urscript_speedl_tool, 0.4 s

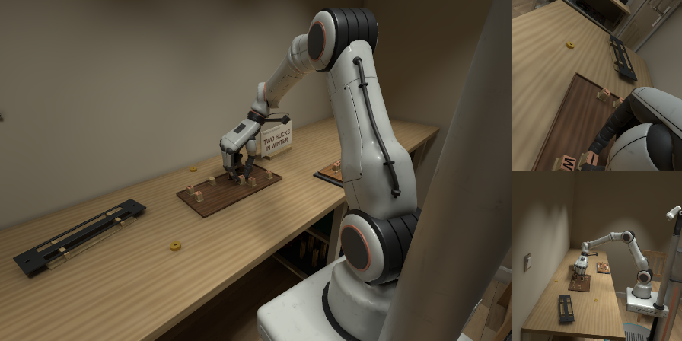R -61 426 793, 0 100 0, -85 0 -52, 4, tips 21 47 176, 23 83 178, 9 62 99, -14 58 88, -30 56 80. Base. Camera 1264, -1 46 89, 100 2 0

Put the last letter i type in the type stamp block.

speedl(in_tool([0.019, -0.075, -0.091, 0.00, 0.00, 0.20]), a=5)
rq_move(255)
set_thumb([0.000, 0.008, -0.002])
set_index([0.001, -0.011, -0.004])
set_middle([0.000, 0.000, -0.013])
set_ring([0.001, 0.002, -0.008])
set_little([-0.002, 0.003, -0.008])
set_base([0.000, 0.000, 0.000])
